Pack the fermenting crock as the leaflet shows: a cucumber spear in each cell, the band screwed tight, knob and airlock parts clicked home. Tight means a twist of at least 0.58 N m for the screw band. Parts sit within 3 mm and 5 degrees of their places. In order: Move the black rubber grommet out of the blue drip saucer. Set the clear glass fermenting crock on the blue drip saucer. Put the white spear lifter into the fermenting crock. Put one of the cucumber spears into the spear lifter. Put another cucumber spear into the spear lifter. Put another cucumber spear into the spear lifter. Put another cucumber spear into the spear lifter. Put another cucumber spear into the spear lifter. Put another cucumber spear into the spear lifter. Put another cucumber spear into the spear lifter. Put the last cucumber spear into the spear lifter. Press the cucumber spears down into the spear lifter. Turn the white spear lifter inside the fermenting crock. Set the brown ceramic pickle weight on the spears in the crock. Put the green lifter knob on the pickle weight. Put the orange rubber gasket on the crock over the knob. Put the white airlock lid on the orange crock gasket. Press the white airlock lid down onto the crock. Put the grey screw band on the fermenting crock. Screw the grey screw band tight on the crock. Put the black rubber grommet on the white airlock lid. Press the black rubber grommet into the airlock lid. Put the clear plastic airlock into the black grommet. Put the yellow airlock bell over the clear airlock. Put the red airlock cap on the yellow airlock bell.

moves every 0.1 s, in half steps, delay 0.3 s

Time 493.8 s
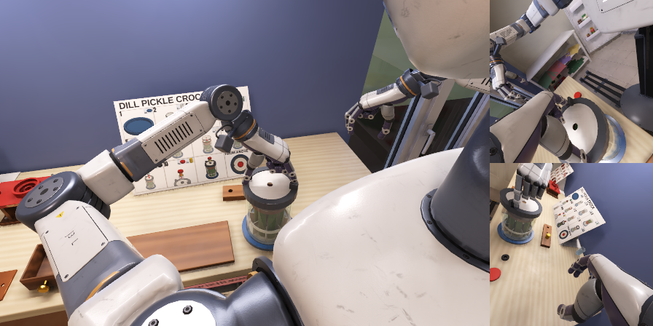C539 R581603406500600500409500541062t514508624i523585626m506585625r490540566l478539560e666564347 L512610365501600501401501510072t516513623i514396624m507457574r490460566l478461559e427581320

L498534501497522503500i503501501
L500534502497522503500t497495501i503503501
L500532502497524503500i504505502
L500532502498524501500t495495501i505506502
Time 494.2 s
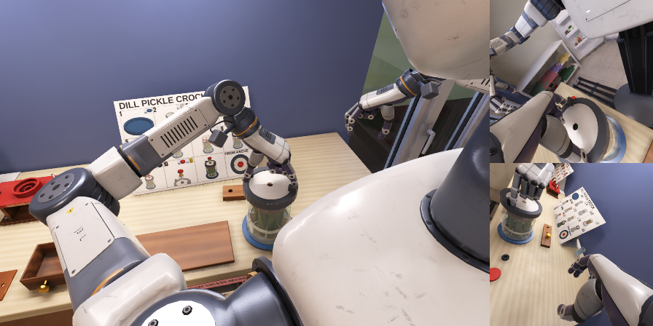C539 R581603406500600500409500541062t514508624i523585626m506585625r490540566l478539560e666564347 L512610365501600501403501525072t517513623i514396623m507457574r490460566l478461559e430582323

L498532501500524502500t494494501i506507503
L498532500499520504500t492493501i507509503
L498532500499516504500t490492501i507510504
L499502506500498500500t490493501i506512504
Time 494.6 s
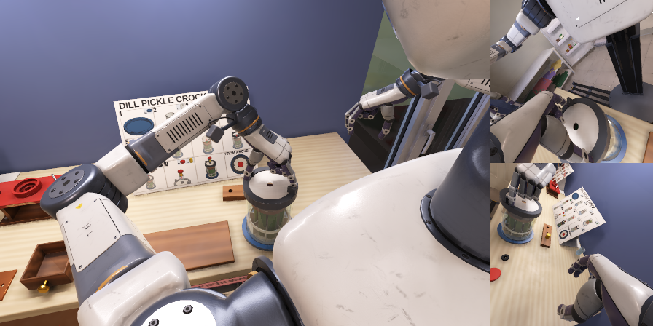C539 R581603406500600500409500541062t514508624i523585626m506585625r490540566l478539560e666564347 L512610366501600501407501538072t520513623i512396623m507457574r490460566l478461559e432582326

Lt491493501i506514504
Lt492493500
Li502509502
Lt497497500
